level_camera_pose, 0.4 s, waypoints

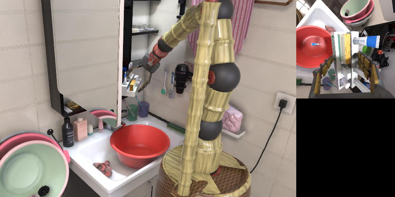R -51 500 1318, -56 82 8, -82 -57 10, 87. Camera 971, 3 40 92, 100 -6 0
R487625579444582508418443510087

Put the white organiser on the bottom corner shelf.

R500608610452582532431442543078
